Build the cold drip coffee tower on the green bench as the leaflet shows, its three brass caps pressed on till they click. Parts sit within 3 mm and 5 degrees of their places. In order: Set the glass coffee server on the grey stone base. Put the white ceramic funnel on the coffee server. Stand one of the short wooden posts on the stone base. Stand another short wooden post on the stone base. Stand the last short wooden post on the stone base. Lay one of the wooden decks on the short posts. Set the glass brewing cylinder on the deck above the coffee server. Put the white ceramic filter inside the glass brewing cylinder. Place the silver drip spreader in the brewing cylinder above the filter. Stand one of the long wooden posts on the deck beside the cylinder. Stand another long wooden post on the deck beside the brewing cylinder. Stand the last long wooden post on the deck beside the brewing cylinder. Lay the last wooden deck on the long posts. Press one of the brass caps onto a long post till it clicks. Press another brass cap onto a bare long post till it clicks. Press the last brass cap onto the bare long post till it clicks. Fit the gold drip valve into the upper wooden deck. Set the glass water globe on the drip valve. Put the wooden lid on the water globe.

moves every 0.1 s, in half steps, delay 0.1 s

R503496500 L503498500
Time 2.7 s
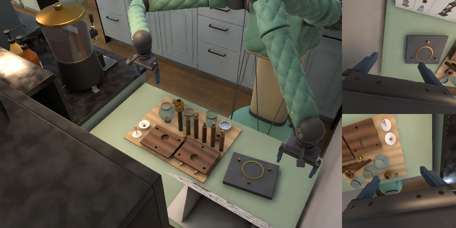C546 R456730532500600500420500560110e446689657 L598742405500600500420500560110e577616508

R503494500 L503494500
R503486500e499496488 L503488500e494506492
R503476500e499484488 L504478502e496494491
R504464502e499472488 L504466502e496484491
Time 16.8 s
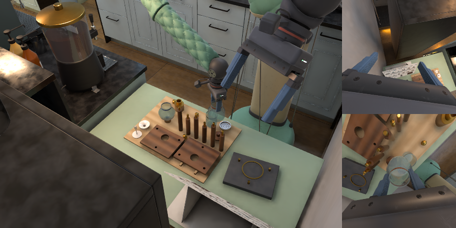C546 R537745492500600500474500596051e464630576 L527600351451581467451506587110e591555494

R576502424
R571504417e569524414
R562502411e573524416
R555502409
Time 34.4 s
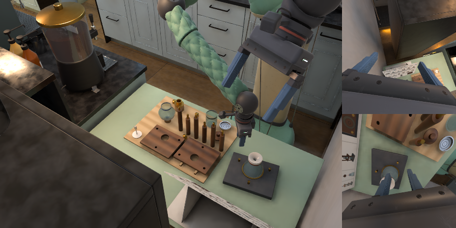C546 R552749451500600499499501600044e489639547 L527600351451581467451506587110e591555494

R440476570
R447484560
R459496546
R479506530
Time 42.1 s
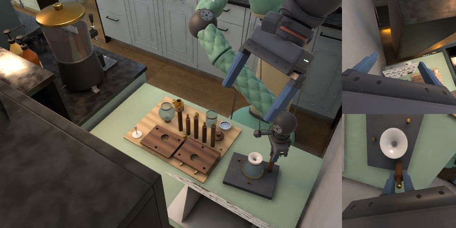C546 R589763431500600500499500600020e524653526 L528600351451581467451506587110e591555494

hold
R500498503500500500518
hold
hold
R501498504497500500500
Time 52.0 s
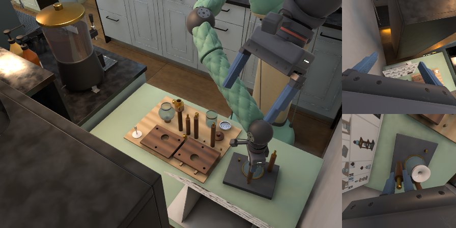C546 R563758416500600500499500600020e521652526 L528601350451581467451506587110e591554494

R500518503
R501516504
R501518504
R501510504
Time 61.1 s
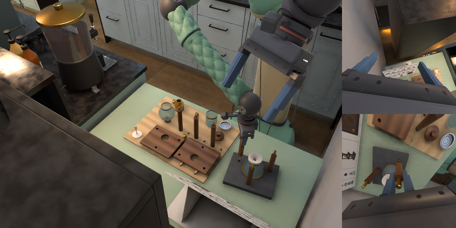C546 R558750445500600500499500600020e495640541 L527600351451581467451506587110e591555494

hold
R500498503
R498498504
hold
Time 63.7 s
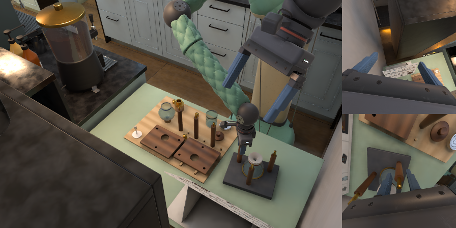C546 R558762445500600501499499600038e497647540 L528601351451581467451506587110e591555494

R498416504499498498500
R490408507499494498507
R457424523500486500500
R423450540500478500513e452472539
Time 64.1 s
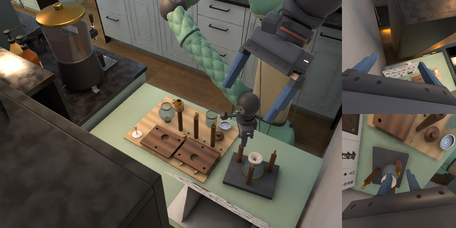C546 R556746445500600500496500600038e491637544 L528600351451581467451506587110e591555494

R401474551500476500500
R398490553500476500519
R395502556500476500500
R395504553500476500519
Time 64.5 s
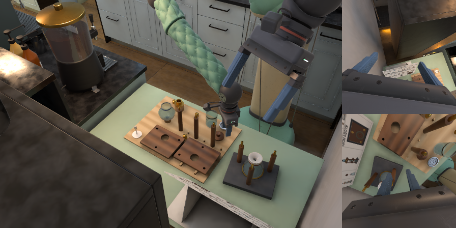C546 R536741455500600500479500598055e477632558 L527601351451581467451506587110e591555494

R395508553501476502500
R400506552501476502506
R398506553500474500500e462508557
R400506552500474500506e467508553
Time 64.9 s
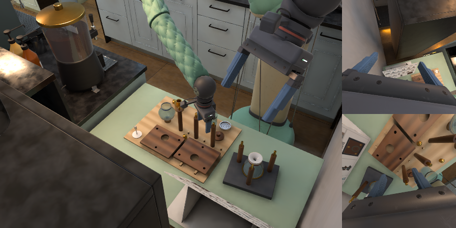C546 R513743466500600500461500592069e466631573 L527600351451581467451506587110e591555494

R401510551500476500500e472514550
R400516552501476502506
R401522551501476502500
R406526548500476500500
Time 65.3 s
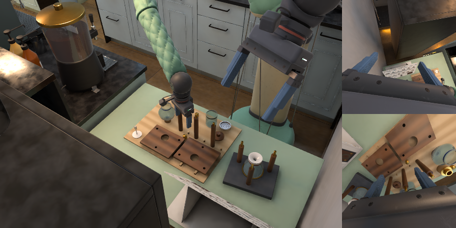C546 R491747477500600500445500583081e458632587 L527600351451581467451506587110e591554494

R414532544500478500500
R421540541500480500500
R432550536501480502500e500538510
R442558529501480502500e506542498
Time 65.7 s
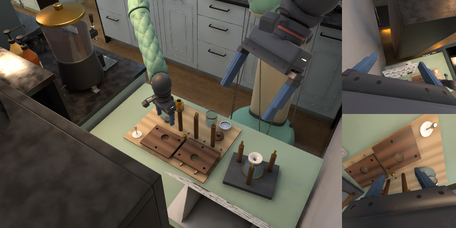C546 R474754485501600500433501575081e455635595 L527600351451581467451506587110e591554494

R453568524500480500500e510552490
R467576519500482500500
R481570511498484501500
R492556506500486503500
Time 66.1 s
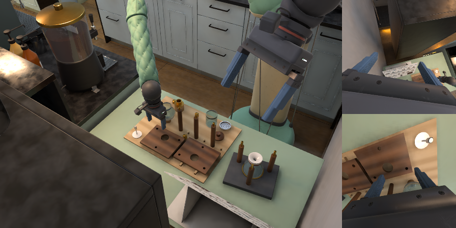C546 R463771491501600500422500563081e456645597 L527600351451581467451506587110e591555493

R500530503
hold
R503494500
hold
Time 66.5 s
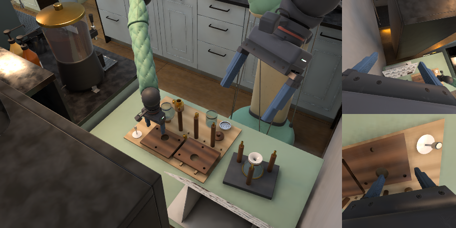C546 R462777491500600500419500559081e457648596 L527600351451581467451506587110e591554494

hold
hold
hold
R503496498
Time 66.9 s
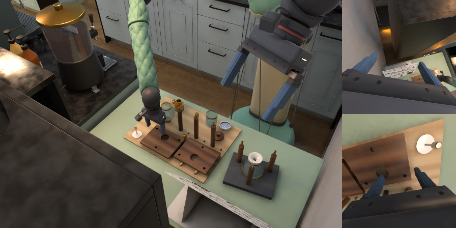C546 R462777491500600500420500559081e457648596 L527600351451581467451506587110e591555493

hold
R504496499
hold
hold
R501518502
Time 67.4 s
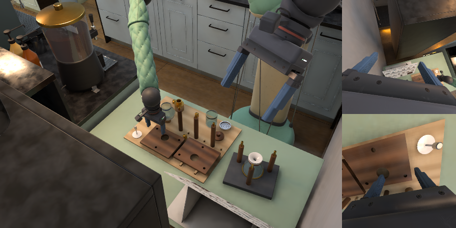C546 R462777491500600500420500559081e457648596 L527600351451581467451506587110e591555494

R501538502
R503542500
R502532499
R501516502
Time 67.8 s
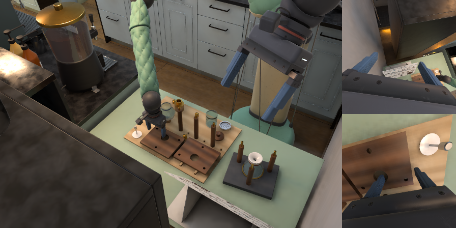C546 R462784490500600500420500559081e459653593 L527600351451581467451506587110e591555493

R502502503
hold
R504496502500500500460
R503496500500500500460
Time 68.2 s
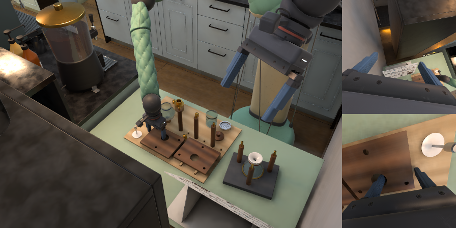C546 R462786491500600500420500559081e459654593 L527600351451581467451506587110e591554494

R503496500500500500460
R503496500500500500490
R503496500500500500490
R503496500500500500490
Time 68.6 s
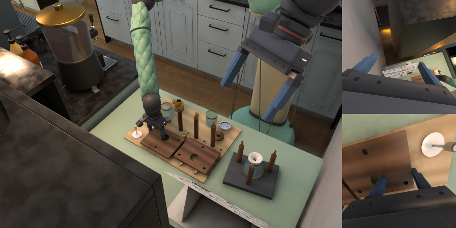C546 R462786491500600500420500559067e459654593 L527600351451581467451506587110e591555493

hold
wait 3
R503470500
R504442499500498500500
R509412496498496501500e492462496
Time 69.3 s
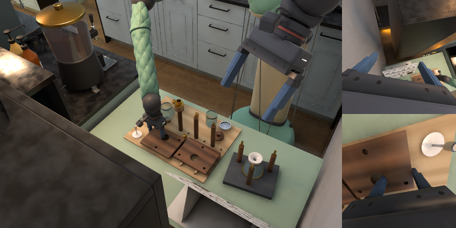C546 R462784491500600500420500559067e459653594 L527600351451581467451506587110e591555493

R521398492500496500500e494454495
R536392482500496500500e498456487
R550398474500496500500e504462478
R563414467500496500500e510474466
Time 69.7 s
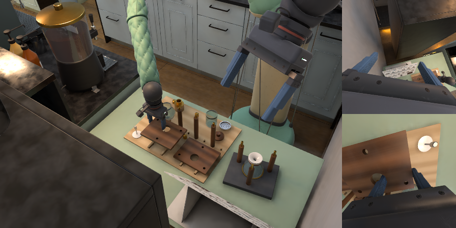C546 R467762488499600500418500557067e455638596 L527600351451581467451506587110e591554494

R573422460499496498500e517478451
R583436455500494497500
R589444453500494500500
R594456452500496500500
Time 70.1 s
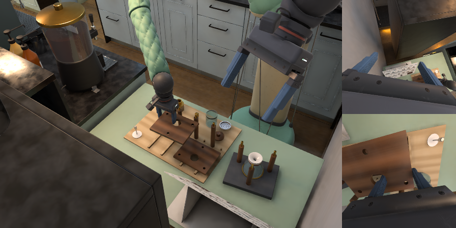C546 R480749481500600500416500554067e457632590 L527600351451581467451506587110e591554493

R594460450500496500500
R597470450499494498500
R596476449e544508424
R598480447499496498500e549510421
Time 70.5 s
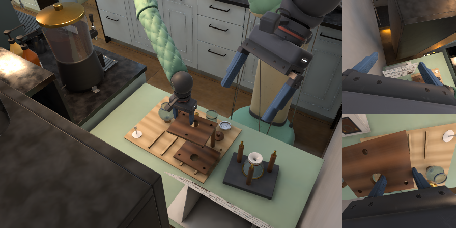C546 R502741469500600500414500551067e465629575 L527600351451581467451506587110e591554494

R598482447500494500500e553514420
R599486449498494501500e556520420
R602486447497496500500e561522420
R599488446499496498500e565522422
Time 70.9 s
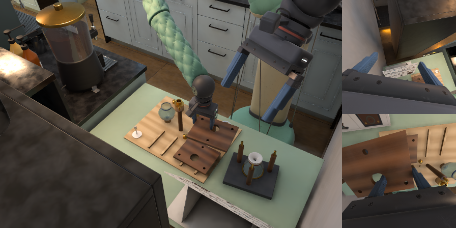C546 R523739457500600500412500548067e475630560 L527601351451581467451506587110e591555494

R598486447499494498500
R594492452
R585496457498496501500
R570498464498496501500
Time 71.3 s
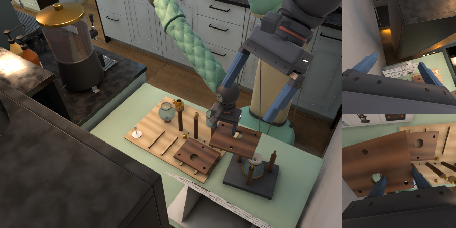C546 R543737446500600500411500545067e488631547 L528600351451581467451506587110e591555494

R556502472
R545508477499498498500
R540514481
R531524485499498498500
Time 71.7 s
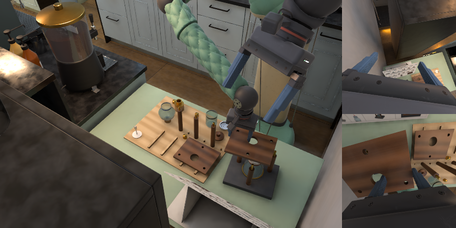C546 R554739440500600500410500543067e494633541 L528601351451581467451506587110e591555494

R523528491
R510518497498498501500
hold
R500496503
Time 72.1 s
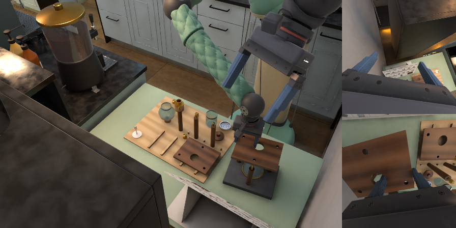C546 R559744437500600500409500542067e499638538 L528601350451581467451506587110e591555494

R501496504499500498500
R501498504
R498508504
R497518507
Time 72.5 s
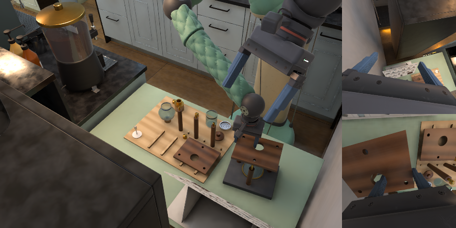C546 R559745437500600500409500542067e499638538 L528600351451581467451506587110e591555494

R499514506
hold
R500494503
hold
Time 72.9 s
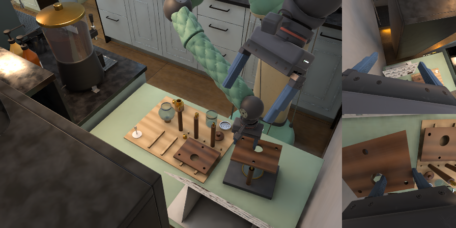C546 R559748438500600500409500542067e499640538 L528601350451581467451506587110e591555494

hold
hold
R498496504
R499496506
R499496506
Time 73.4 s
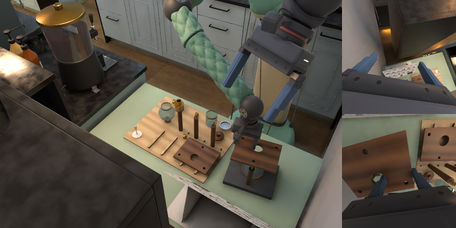C546 R558748438500600500409500542067e499640538 L528600351451581467451506587110e591555494

hold
hold
hold
R501500502
R500506500
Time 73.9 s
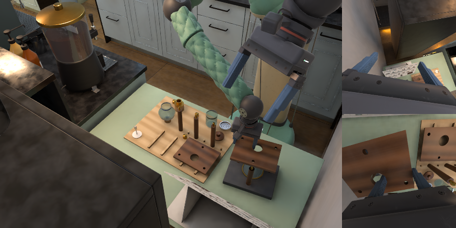C546 R558748438500600500409500542067e499640538 L528600351451581467451506587110e591555494

R500512500
R501514502
R502522503
R501528504
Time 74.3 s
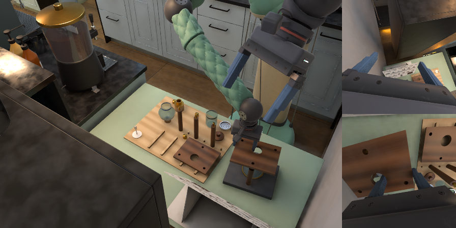C546 R558752438500600500409500542067e500643538 L528601351451581467451506587110e591555494

R501526504
R500518503
R500506503
hold
